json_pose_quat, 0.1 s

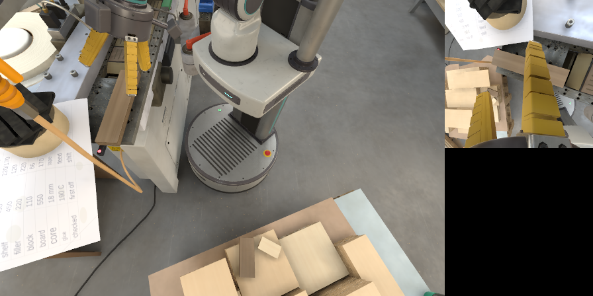R 398 -4 709, 47 -1 -88, -22 -97 -11, 101. Camera 469 378 1039, -32 -31 -90, -74 68 3
{"arm": {"position": [0.398, -0.004, 0.709], "rotation": [0.027, -0.963, 0.124, -0.240], "gripper": 0.101}}

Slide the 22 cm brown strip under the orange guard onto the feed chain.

{"arm": {"position": [0.399, -0.004, 0.708], "gripper": 0.061}}
